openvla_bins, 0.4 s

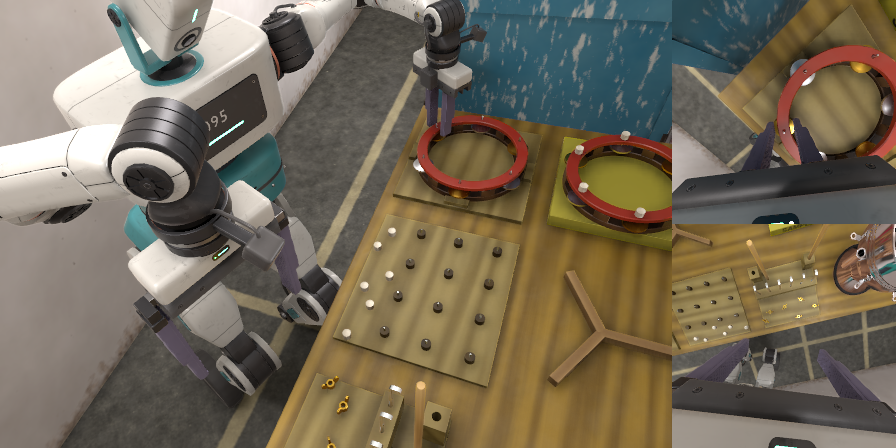R -102 110 580, 11 64 76, -69 60 -40, 128. L 233 -225 1166, 11 64 76, 56 59 -58, 34. Base. Camera 820, -11 -64 -76

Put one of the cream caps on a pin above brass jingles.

128 128 128 128 128 128 255 119 121 99 129 136 138 69 128 128 128
